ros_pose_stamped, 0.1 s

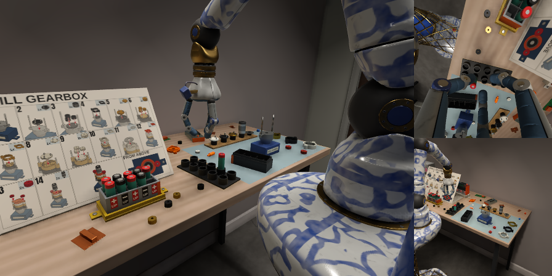R 428 132 161, 1 1 -100, 100 1 1, 31, tips 0 -24 146, 20 12 146, -20 12 146. Base. Camera -84 436 332, 81 -50 -30, -52 -85 2
pose: {position: {x: 0.4280, y: 0.1322, z: 0.1609}, orientation: {x: -0.703, y: -0.711, z: -0.006, w: 0.000}}
gripper: {position: 0.0309}
thumb: {thumb_x: 0.0000, thumb_y: -0.0238, thumb_z: 0.1463}
index: {index_x: 0.0200, index_y: 0.0115, index_z: 0.1463}
middle: {middle_x: -0.0203, middle_y: 0.0117, middle_z: 0.1464}
base: {forward: 0.0000, left: 0.0000, turn_left: 0.000}

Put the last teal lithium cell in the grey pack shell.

pose: {position: {x: 0.4324, y: 0.0816, z: 0.1507}, orientation: {x: -0.703, y: -0.711, z: -0.003, w: -0.002}}
gripper: {position: 0.0307}
thumb: {thumb_x: 0.0000, thumb_y: -0.0233, thumb_z: 0.1470}
index: {index_x: 0.0204, index_y: 0.0116, index_z: 0.1464}
middle: {middle_x: -0.0201, middle_y: 0.0111, middle_z: 0.1467}
base: {forward: -0.0002, left: 0.0001, turn_left: 0.000}
